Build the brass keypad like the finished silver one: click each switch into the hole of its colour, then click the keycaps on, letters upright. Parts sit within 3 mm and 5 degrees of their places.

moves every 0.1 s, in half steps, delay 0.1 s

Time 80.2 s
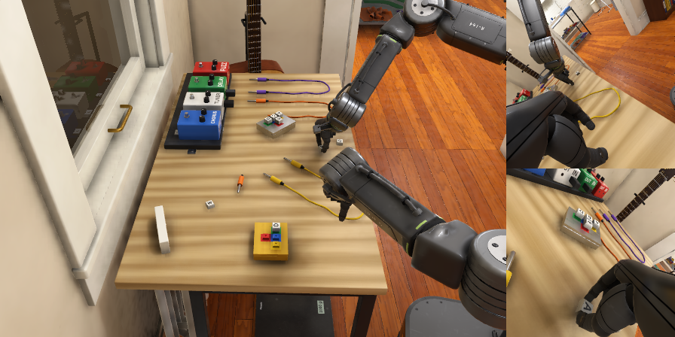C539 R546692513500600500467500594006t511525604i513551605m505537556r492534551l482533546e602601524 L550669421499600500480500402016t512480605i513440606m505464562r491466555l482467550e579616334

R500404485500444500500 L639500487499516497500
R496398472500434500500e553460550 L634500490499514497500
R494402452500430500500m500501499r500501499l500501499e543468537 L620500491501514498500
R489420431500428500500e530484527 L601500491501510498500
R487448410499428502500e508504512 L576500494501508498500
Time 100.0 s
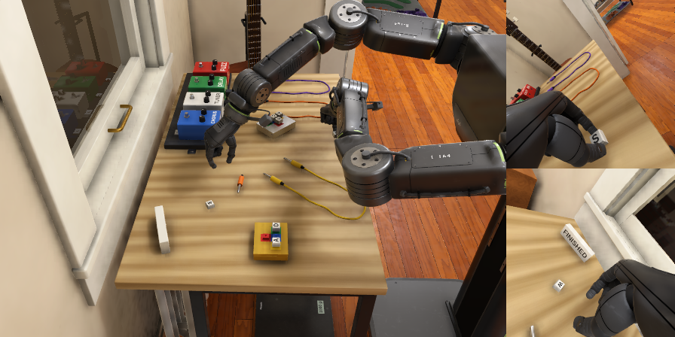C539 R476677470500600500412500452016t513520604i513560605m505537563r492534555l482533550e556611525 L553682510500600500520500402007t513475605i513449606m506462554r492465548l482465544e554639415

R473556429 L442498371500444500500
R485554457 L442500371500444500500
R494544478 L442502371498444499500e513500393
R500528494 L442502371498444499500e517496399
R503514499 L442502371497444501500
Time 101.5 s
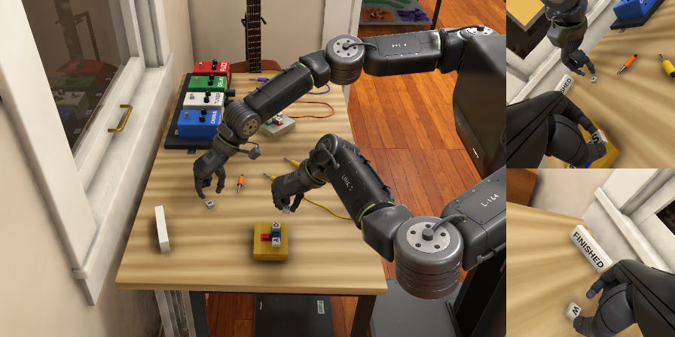C539 R471689458500600500412500452016t513520604i513560605m505537563r492534555l482533550e554625507 L514682432500600501599500484007t513475605i513449606m506462554r492465548l482465544e565631357

L474522442497472501500
L487528469497482501500
L497524490
hold
hold
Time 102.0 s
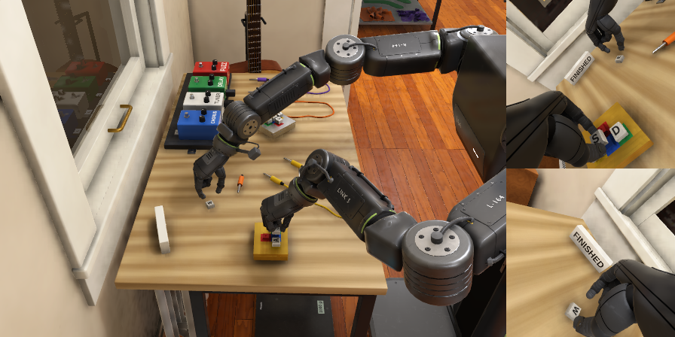C539 R471689458500600500412500452016t513520604i513560605m505537563r492534555l482533550e553625507 L510686425500600500600500498007t513475605i513449606m506462554r492465548l482465544e566630356

hold
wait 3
R505498504 L502500505
hold
hold
R505498504
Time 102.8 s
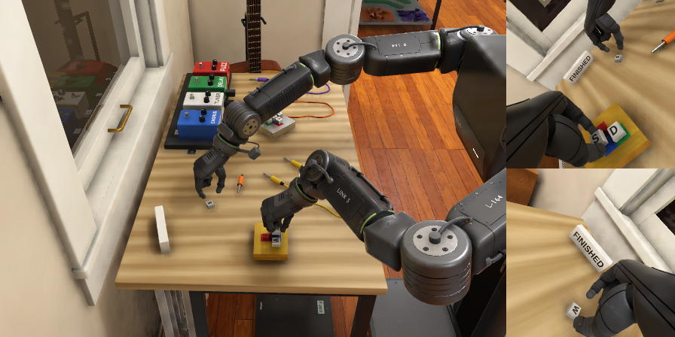C539 R471689458500600500412500452016t513520604i513560605m505537563r492534555l482533550e553625507 L510686425500600500600500498007t513475605i513449606m506462554r492465548l482465544e565631356

L502498501
hold
hold
L502502501500498500500
L500504500500496500500
L500508500
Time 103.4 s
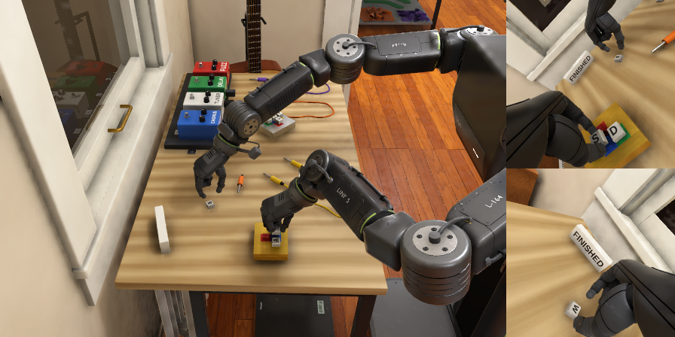C539 R471689459500600500412500452016t513520604i513560605m505537563r492534555l482533550e553625507 L510686425500600500600500498007t513475605i513449606m506462554r492465548l482465544e565631356

L502508501500496500500
L502508501
L502508501
L502508501
L502508501
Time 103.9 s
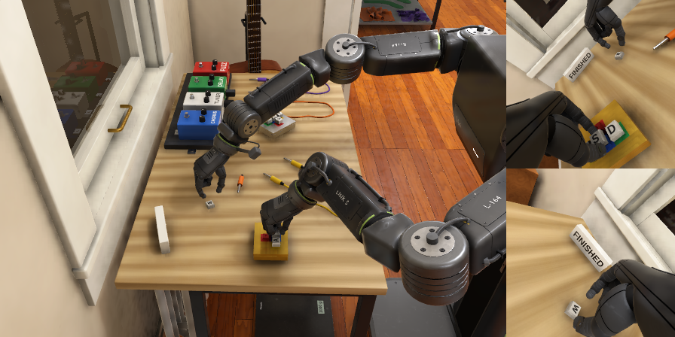C539 R471689459500600500412500452016t513520604i513560605m505537563r492534555l482533550e553625507 L510688425500600500600500500007t513475605i513449606m506462554r492465548l482465544e565632357

hold
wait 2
Lt501493498i501507498
Lt500498499i500502499
Lt500501500i500499500
Lt500501500i500499500
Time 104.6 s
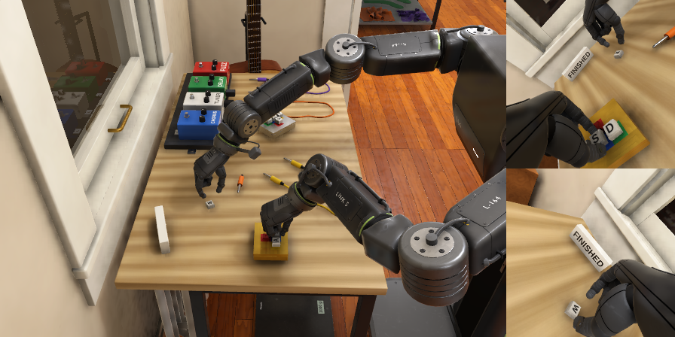C539 R471689459500600500412500452016t513520604i513560605m505537563r492534555l482533550e553625507 L510689425500600500600500500008t513476605i513448606m506462554r492465548l482465544e565633357

Lt500502500i500498500
Lt500502500i500498500
Lt500505500i499494500m500500501r500500501l500500501
Lt500502500i500495500m500501504l500500502
Lt500500499i500497499m500500504r500501505l500501503
Lm500501506l500500503
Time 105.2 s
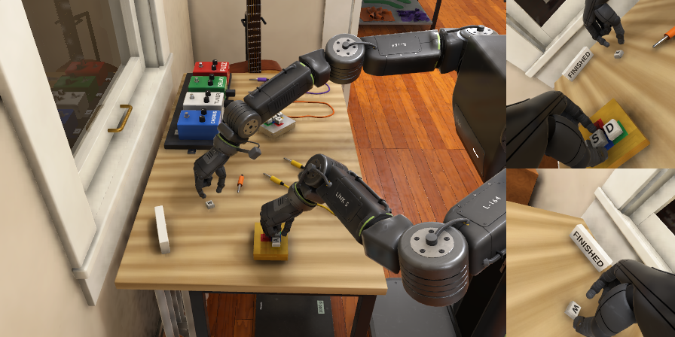C539 R471689459500600500412500452016t513520604i513560605m505537563r492534555l482533550e553625507 L510689425500600500600500500014t513480605i513444606m506463556r492465549l482465545e565633357

Lt500498500
L501488503i499500500l500501503
L504478502m500500502r500500502
L512474503e500482496
L521480502i500501500e500478494
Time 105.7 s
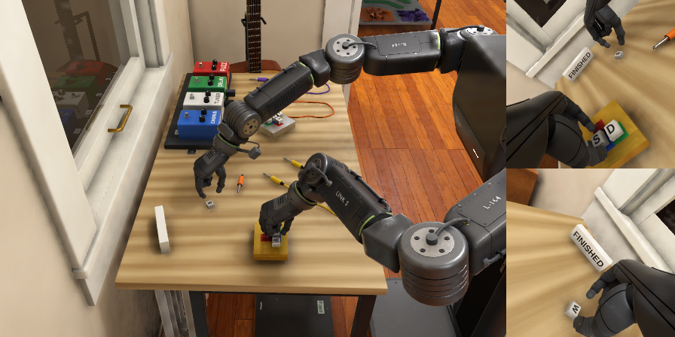C539 R471689459500600500412500452016t513520604i513560605m505537563r492534555l482533550e553625507 L510688425500600500600500500012t513478605i512443605m506464561r492466554l482467549e565632357

L527488502e500476494
L527496502e500480494
L521500502500500500500
L512502503
L506502502
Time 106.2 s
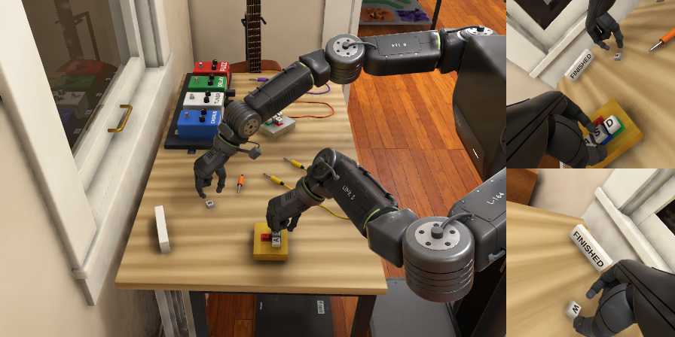C539 R471689459500600500412500452016t513520604i513560605m505537563r492534555l482533550e553625507 L514686425500600500600500500012t513478605i512443605m506463562r492466555l482467550e566628355

hold
hold
hold
R500512500 L504504500
R496526498 L504510500
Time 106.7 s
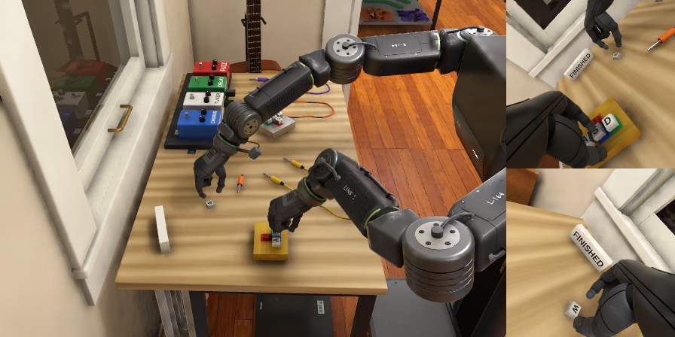C539 R471689459500600500412500452016t513520604i513560605m505537563r492534555l482533550e553625507 L514686425500600500600500500012t513478605i512443605m506463562r492466555l482467550e566628355

R495536496 L507518499
R497538497 L508520497
R500532500 L508524497
R500526500 L507526494
L506526496
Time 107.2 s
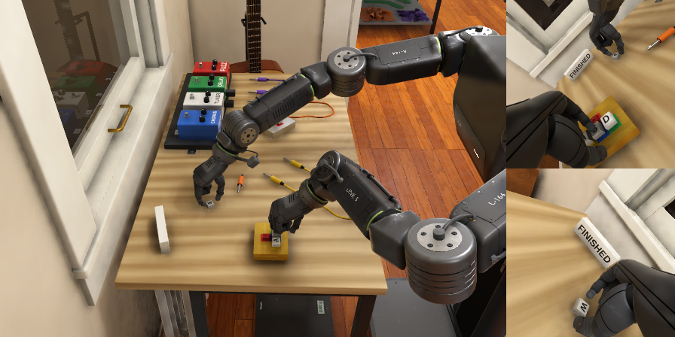C539 R470696458500600500412500452016t513520604i513560605m505537563r492534555l482533550e554632502 L515687425498600500600502500012t513478605i512443605m506463562r492466555l482467550e566629355

R500508500
Li500501501
L506524496
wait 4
R499500497
Li500501501
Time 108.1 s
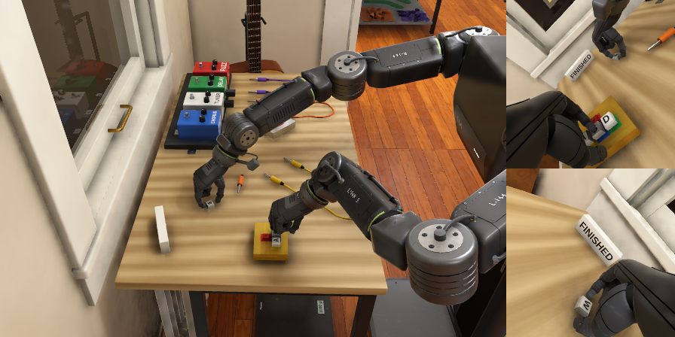C539 R470697458499600500412499452016t513520604i513560605m505537563r492534555l482533550e555633501 L515687425497600500600503500012t513478605i513443605m506463562r492466555l482467550e566630355

hold
hold
hold
Rt500502500i500498500 L506510496t500503500i500499501
Rt500505500i500496500 L506492496t500508500i500492501
L507466494t500513500i500484500e499470497
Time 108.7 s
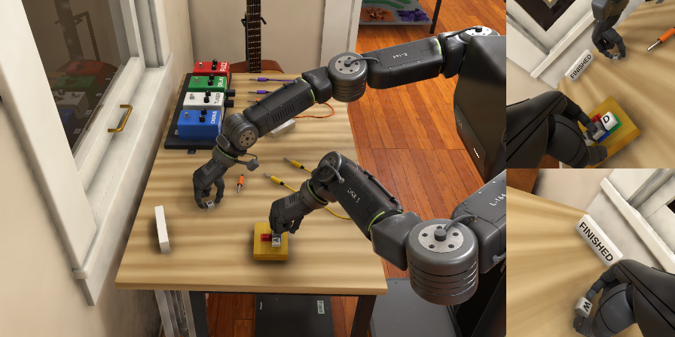C539 R470697458499600500412499452015t513520604i513559605m505537563r492534555l482533550e555633500 L515687425498600500600502500013t513479605i513442606m506463562r492466555l482467550e566629355

Rt500504500i500496500 L506438491500500496500t500517500i500477499e501444492
Rt500504500i500496500e502498494 L506406485t500516500i500481499e507408488
R506498502t500504500i500496500 L511394474i500492499e520392478
Rt500504500i500496500 L515402452e540408460
Rt500502499i500498499 L521420427i500502500e562440443
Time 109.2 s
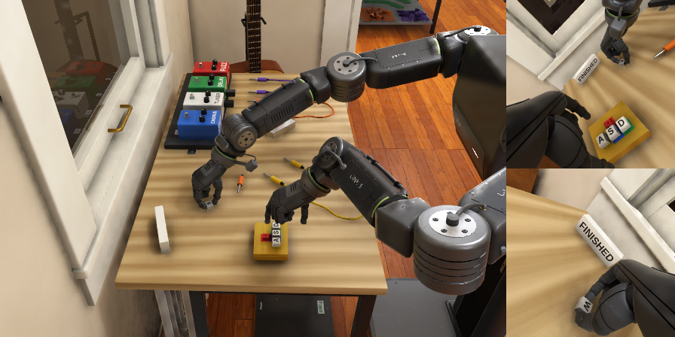C539 R469697458500600500412500452007t513526605i513554605m505537562r492534555l482533550e555633500 L516673422500600500600500500045t513499605i513420605m506463562r492466555l482467550e569614351

Rt501506498i501494498m500500498r500500498l500500498 L526450405
R504496500t501507498i501493498m500500497 L528474393500502500500
R506480500r500500497l500500498 L528492399
R506462500500494500500m500500497l500500498 L525498413
R512440498500482500500t500507498r500500498 L518498434
